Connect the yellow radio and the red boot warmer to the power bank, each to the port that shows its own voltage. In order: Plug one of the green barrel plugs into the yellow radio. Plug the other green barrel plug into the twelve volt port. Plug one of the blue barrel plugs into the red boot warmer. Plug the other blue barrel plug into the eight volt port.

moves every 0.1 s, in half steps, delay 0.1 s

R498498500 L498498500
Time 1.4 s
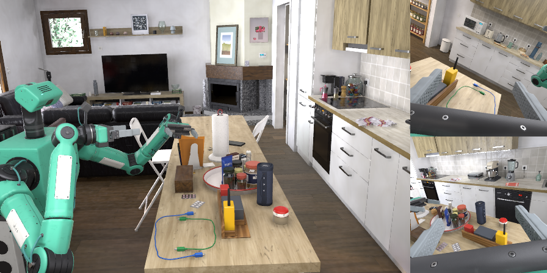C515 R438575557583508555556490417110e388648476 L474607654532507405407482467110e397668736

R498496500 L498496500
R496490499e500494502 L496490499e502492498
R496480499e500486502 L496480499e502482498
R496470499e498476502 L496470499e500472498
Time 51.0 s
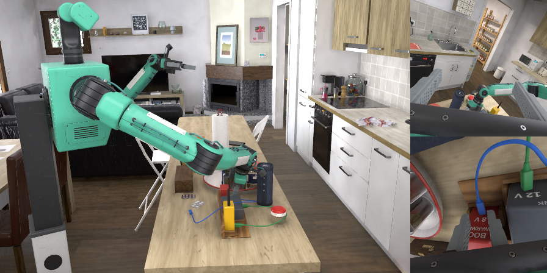C515 R529671637480592533488532406027e496595541 L478536718577507437439482423110e369598746

R464436460488552512500
R436458456490558515500
R410486454492558515500
R397512456491556517500e477506438
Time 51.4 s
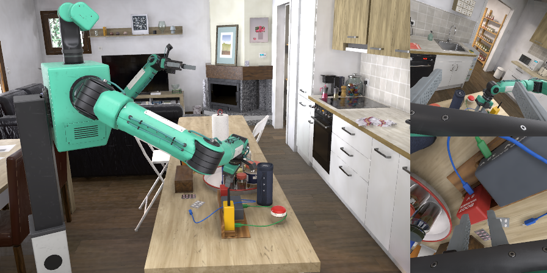C515 R520659629486593533451523416027e497589526 L478536718577507437439482423110e369598746

R393528461493556519500
R394538468495558521500
R399544474497558522500
R406548480499556520500
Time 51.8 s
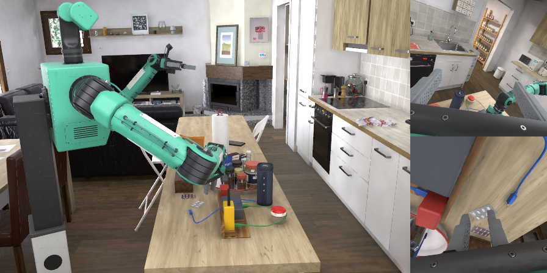C515 R498665621488593535419511443027e491592514 L478536718577507437439482423110e369598746

R413546485502550516500
R431538487502540512500
R451528490501528508500
R471516492501516506500
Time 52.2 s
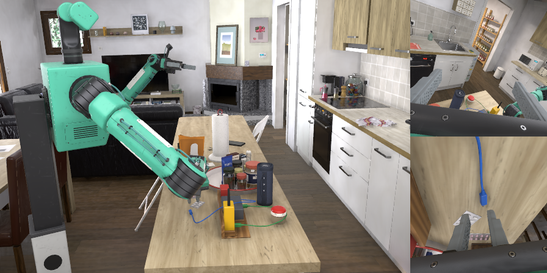C515 R482674619490592539404501473027e482600508 L478536718577507437439482423110e369598746

hold
R498500498500502500500
hold
hold
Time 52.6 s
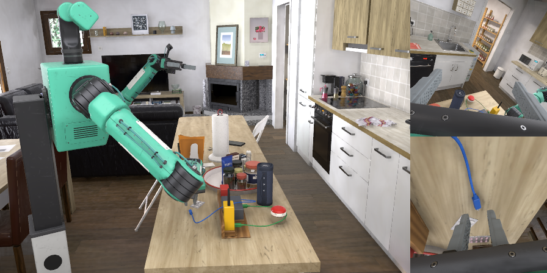C515 R480676618491591540402500478027e480602506 L478536718577507437439482423110e369598746

R497508504
R497520508
R498536514500502500500
R499544518
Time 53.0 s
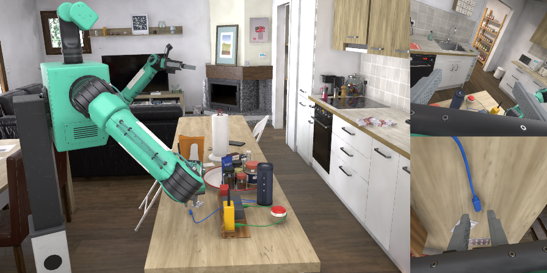C515 R479679619491591540402500478027e480603508 L478536718577507437439482423110e369598746

R498544514500502500500
R499536508
R500524502
R498512500
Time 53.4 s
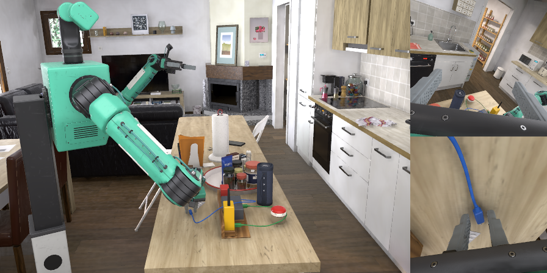C515 R480688622491591540402500479027e478608512 L478536718577507437439482423110e369598746

R498504498
hold
hold
R498500498500500500473
hold
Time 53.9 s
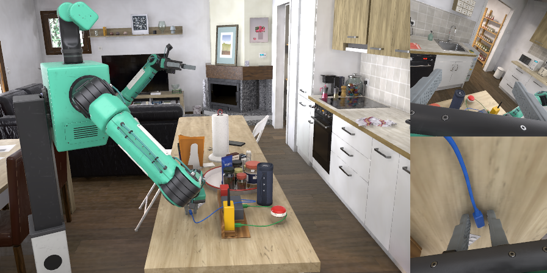C515 R479689622491591540402500479027e478609512 L478536718577507437439482423110e369598746

hold
hold
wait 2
R500490498
R503476496
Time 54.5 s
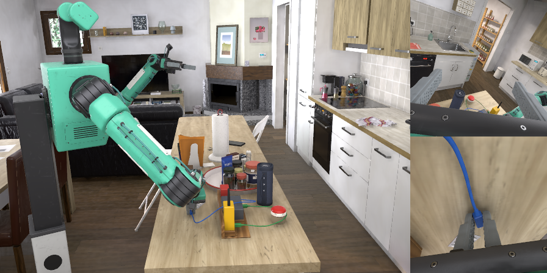C515 R480689622491591540402500479014e478609512 L478536718577507437439482423110e369598746

R509452493498496500500
R518428489496492499500e530460490
R527404484496490497500e537446485
R532390479494488497500
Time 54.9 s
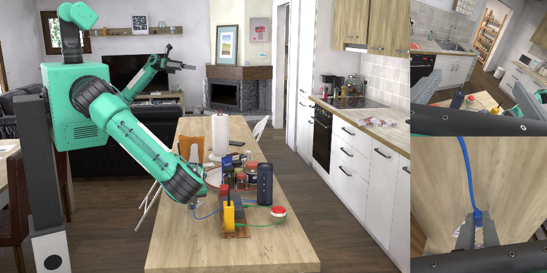C515 R482680621491592538403500476012e481604510 L478536718577507437439482423110e369598746

R536384477494486497500
R542382478494484497500
R549384481495482495500
R555390484495478493500
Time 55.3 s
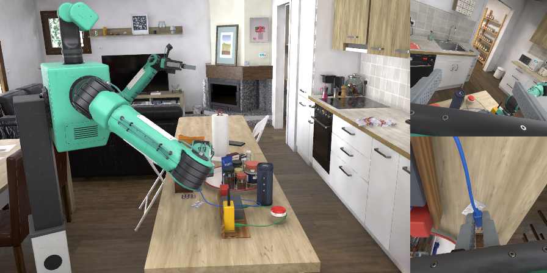C515 R490656617489594534405501467012e488591506 L478536718577507437439482423110e369598746

R565396486496474489500
R575396487496470487500
R576398489496468485500
R578402490496466485500
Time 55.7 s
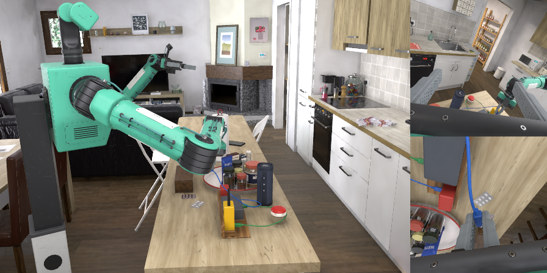C515 R504634614490595529413506450012e493580506 L478536718577507437439482423110e369598746

R584410491496464483500
R588426493496462485500
R600448495496458485500e525466536
R610472496496454485500
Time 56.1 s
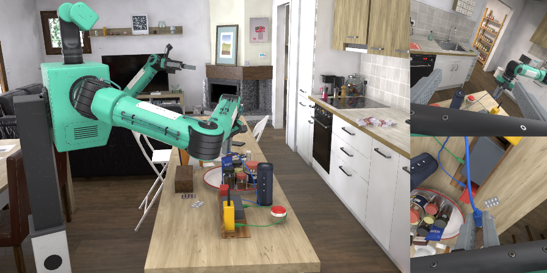C515 R522615612493597524430513429012e498571510 L478536718577507437439482423110e369598746

R619492500496450483500
R619508500496448483500
R605530500498450488500
R585552501497456491500
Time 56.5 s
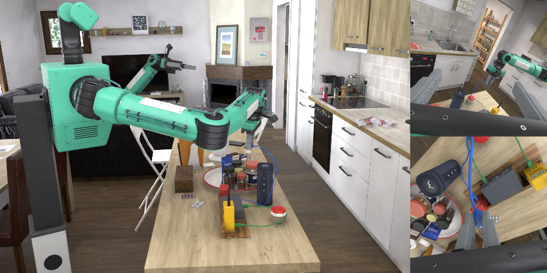C515 R546612612494598520461516409012e503567520 L478536718577507437439482423110e369598746

R559580501499462496500
R536602499498468500500
R519616497497474506500e498538554
R505616497499480508500e496540552
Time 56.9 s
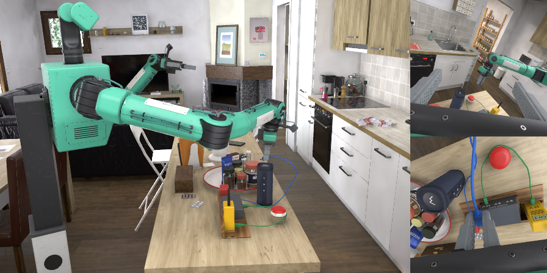C515 R560628612491598516489515402012e505572531 L478536718577507437439482423110e369598746

R489610494498484510500e493542545
R475602490498488514500
R468590487500494516500
R460588486499496518500
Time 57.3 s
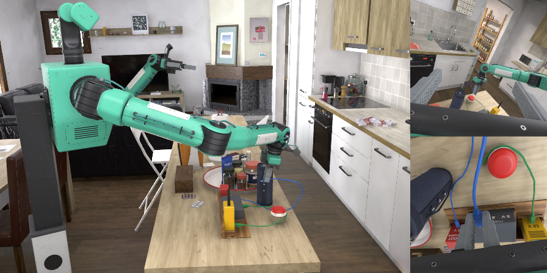C515 R559651611480597513501514401012e503580540 L478536718577507437439482423110e369598746

R457586487499496518500
R457584489499496518500
R460578494500498516500
R464570499500500512500
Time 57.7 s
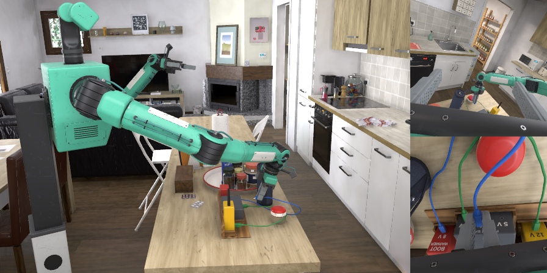C515 R551669608467594512502514401012e500589546 L478536718577507437439482423110e369598746

R469556501500500510500
R478540501
R488520500500500502500
hold
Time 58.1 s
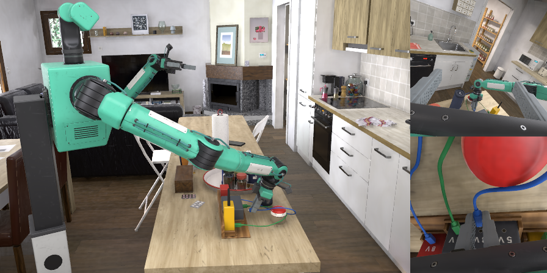C515 R545682609460591513501514401012e497595552 L478536718577507437439482423110e369598746

hold
hold
R492496499
R488494502
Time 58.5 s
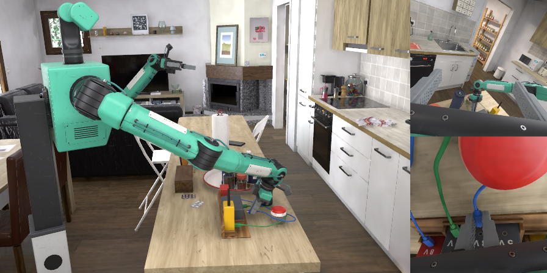C515 R545683609460591512501514401012e496596553 L478536718577507437439482423110e369598746

R482494501
R478492501e502496488
R476494500e502496488
R478496499e500500490
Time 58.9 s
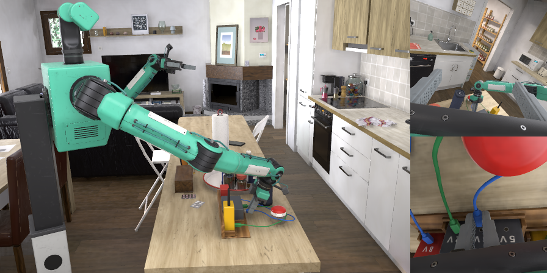C515 R542682610460591512501514401012e496596549 L478536718577507437439482423110e369598746

R478498499502500502500
R476498498
R472498498
R468498499
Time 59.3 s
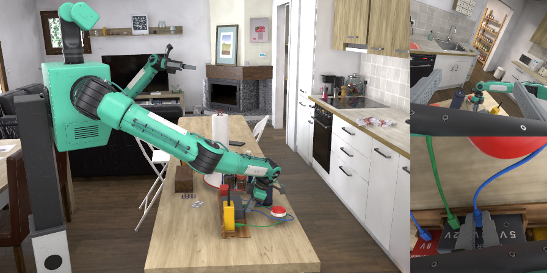C515 R539682610460591513501514401012e496596544 L479536718577507437439482423110e369598746

R470498499
R472498500
hold
hold
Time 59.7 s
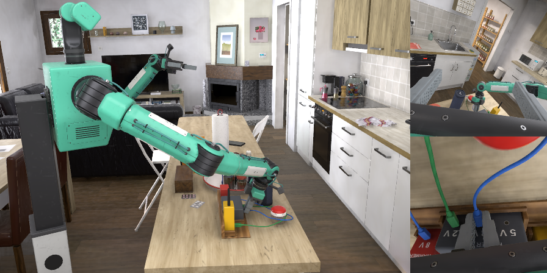C515 R538682610462591513500515401012e496596541 L479536718577507437439482423110e368598746

hold
R486498498
R500498500
R502498498
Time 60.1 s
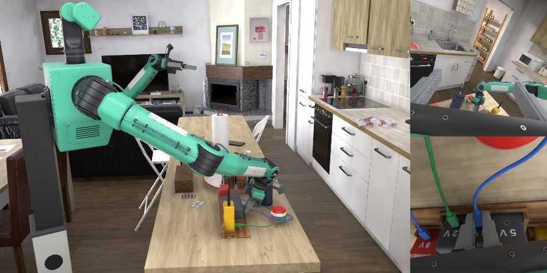C515 R538682610461591513501515401012e496596542 L479536718577507437439482423110e368598746

hold
hold
hold
R490496498
